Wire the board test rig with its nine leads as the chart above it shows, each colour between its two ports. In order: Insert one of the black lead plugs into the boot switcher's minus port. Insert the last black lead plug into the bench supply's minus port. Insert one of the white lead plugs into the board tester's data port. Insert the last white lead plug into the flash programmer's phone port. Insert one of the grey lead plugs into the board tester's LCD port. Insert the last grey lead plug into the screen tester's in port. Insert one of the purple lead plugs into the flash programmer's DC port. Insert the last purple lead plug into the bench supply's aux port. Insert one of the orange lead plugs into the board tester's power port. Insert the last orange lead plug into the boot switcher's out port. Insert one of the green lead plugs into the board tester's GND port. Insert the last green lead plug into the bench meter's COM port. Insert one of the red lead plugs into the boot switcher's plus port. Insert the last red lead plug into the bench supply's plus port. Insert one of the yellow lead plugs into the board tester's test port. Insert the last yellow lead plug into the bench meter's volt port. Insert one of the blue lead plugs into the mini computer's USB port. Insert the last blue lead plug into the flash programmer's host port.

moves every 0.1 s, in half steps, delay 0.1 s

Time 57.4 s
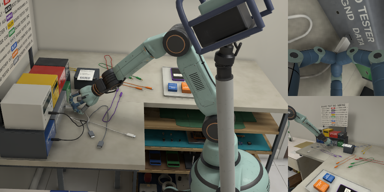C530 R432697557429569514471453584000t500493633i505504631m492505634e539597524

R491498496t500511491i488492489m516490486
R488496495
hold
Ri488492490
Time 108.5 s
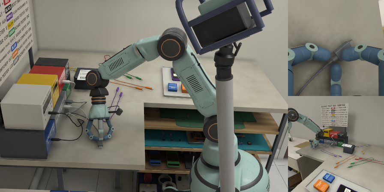C530 R469702504510585448422474442019t500483632i515509633m485510632e533600521

Rm499499500
hold
Rt500498502m498498501
Rt500503502i496497500m502496501
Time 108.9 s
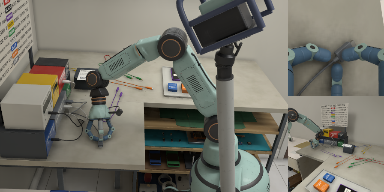C530 R469703504510585449422475442019t500483631i515509633m486510632e533600521

Rt500504501m502497501
Rt500504501i496497500m503497501
Rt500504501i496497500m503496501
Rt500504501i499500500m503496500
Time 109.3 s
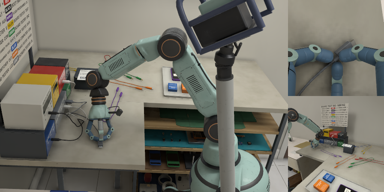C530 R469703504510585449422475442011t500488632i512507633m489508633e533600521

Rt500504501m503496500
Rt500505500i500501500m504496500
Rt500505500m499499500
Rt500501499i497499499m501497498
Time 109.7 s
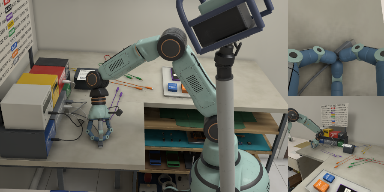C530 R469703505510585449423474442006t500493633i513507632m492508633e533600521

Rt500503497i493497497m504495496
Rt500502498
Rm504495497
Rt500503498m505495497
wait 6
